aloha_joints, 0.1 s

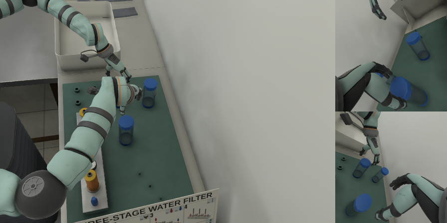R joints 90 43 -73 84 103 -64 33, 557 -23 284, 0 0 -100, 69 73 0, 66, tips 13 0 105, 17 78 106, 4 78 106. L joints 69 63 -70 97 88 -54 34, 543 186 179, 0 0 -100, -82 57 0, 66, tips 13 0 104, 18 -78 105, 4 -79 105. Torso joints 340. Base. Camera 462 -525 985, 25 53 -81, 96 -24 14
[1.207, 1.095, -1.227, 1.700, 1.540, -0.937, 0.591, 0.81, 0.013, 0.000, 0.104, 0.018, -0.078, 0.105, 0.004, -0.079, 0.105, 1.569, 0.755, -1.276, 1.472, 1.802, -1.120, 0.578, 0.82, 0.013, 0.000, 0.105, 0.017, 0.078, 0.106, 0.004, 0.078, 0.106, 0.340, 0.000, 0.000, 0.000]

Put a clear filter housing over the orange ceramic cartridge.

[1.210, 1.097, -1.226, 1.703, 1.542, -0.939, 0.593, 0.82, 0.013, 0.000, 0.105, 0.018, -0.079, 0.105, 0.004, -0.079, 0.105, 1.496, 0.722, -1.308, 1.480, 1.730, -1.023, 0.505, 0.82, 0.013, 0.000, 0.105, 0.017, 0.078, 0.106, 0.004, 0.078, 0.106, 0.339, 0.000, 0.000, 0.000]
